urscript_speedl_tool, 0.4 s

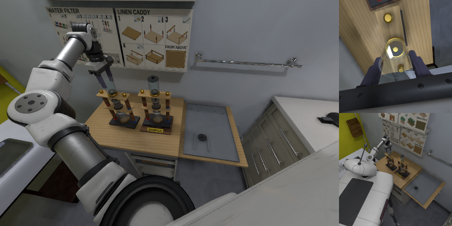R -335 335 540, 0 100 0, -21 0 -98, 57. Base. Head -21 47. Camera 672, 0 73 68, 100 0 0

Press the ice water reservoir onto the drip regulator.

speedl(in_tool([0.000, 0.000, 0.013, 0.00, 0.00, 0.00]), a=5)
rq_move(89)
set_base([0.000, 0.000, 0.000])
set_head([0.00, 0.00])
